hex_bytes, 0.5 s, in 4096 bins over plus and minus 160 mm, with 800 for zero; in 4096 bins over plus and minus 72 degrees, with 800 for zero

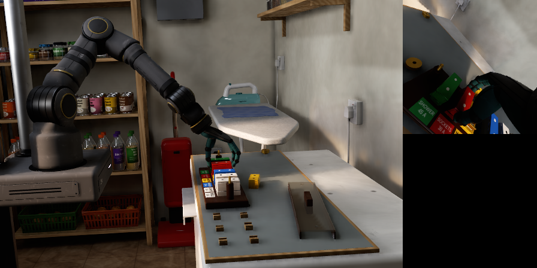R 44 333 1317, 0 100 0, 100 0 5, 54, tips 13 5 105, 20 72 105, 5 72 105. Base. Camera 399, -1 18 98, 100 4 0

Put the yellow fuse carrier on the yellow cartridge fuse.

71D95E6F77FE7FE58F22B7FF78A7FA80286B801800866802800800800
